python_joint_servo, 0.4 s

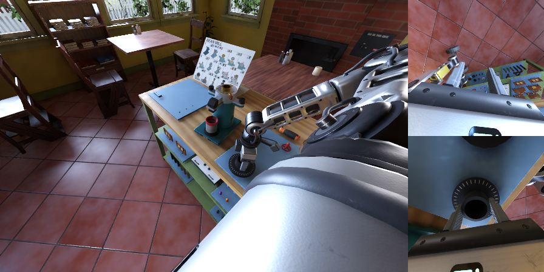R joints 20 92 -65 120 -114 52 -2, 245 -400 825, 0 0 -100, -63 77 0, 57. L joints 70 62 -69 124 -96 98 -60, 359 240 1003, 0 0 -100, 87 -50 -1, 52. Torso joints 470. Base. Head -42 47. Camera 99 -53 1343, 51 -46 -73, -67 -74 0
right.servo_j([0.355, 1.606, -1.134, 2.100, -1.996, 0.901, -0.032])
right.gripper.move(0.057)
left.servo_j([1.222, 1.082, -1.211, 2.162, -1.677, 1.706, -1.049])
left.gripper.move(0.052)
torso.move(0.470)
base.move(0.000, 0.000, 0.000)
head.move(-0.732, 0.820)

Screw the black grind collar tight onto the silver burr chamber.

right.servo_j([0.365, 1.636, -1.123, 2.129, -1.978, 0.912, -0.036])
right.gripper.move(0.047)
left.servo_j([1.221, 1.084, -1.211, 2.162, -1.677, 1.705, -1.050])
